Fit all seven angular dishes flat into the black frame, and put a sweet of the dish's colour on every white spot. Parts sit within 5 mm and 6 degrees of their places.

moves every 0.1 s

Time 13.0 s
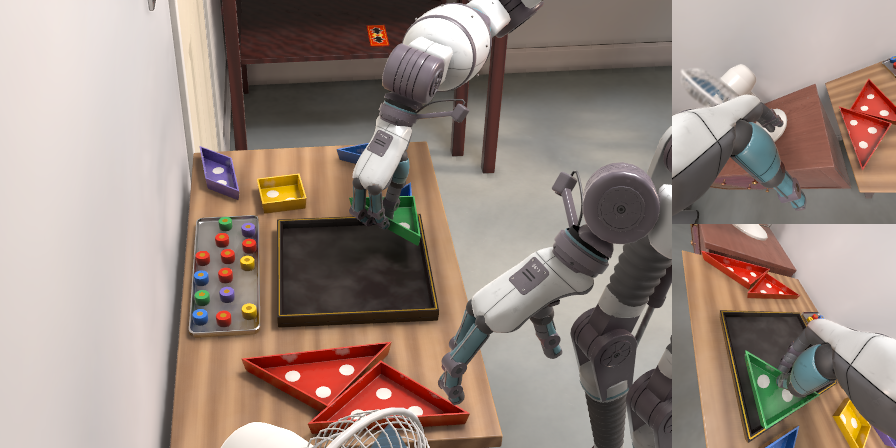C538 R523767598507599508434510426000t521550653i529568654m505568654e586722716 L553724465500600500591500541119t521513652i530370654m506370654e686689442

hold
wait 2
R501503501499499499500
R503506502
R503509502499499499500
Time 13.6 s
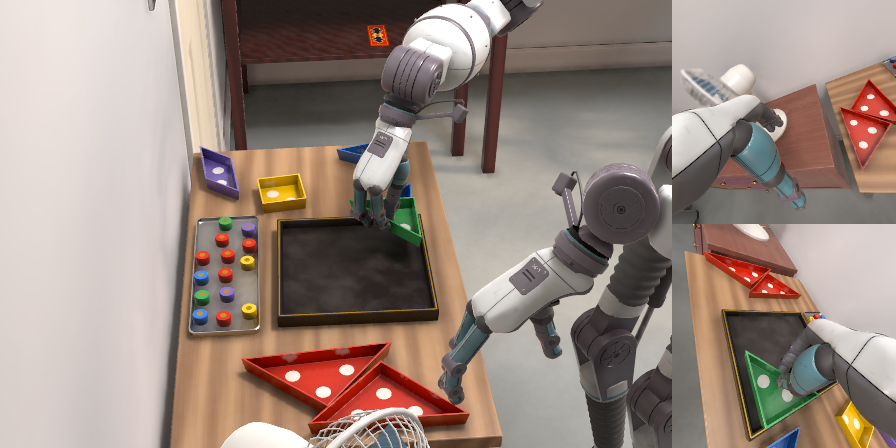C538 R524769598507599507434510425000t521550653i529568654m505568654e587722717 L553724465500600500591500541119t521513652i530370654m506370654e686689442

R501509501
R499509499
R498509498
R498509498
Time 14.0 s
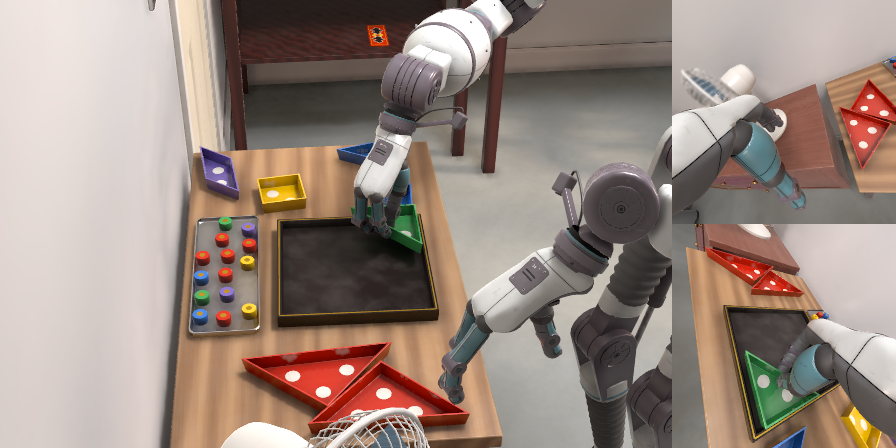C538 R524773598508599506435510425000t521550653i529568654m505568654e588723716 L553724465500600500591500541119t521513652i530370654m506370654e686689442

R499508499
R501508501
R503508502 L500500500
R502506502
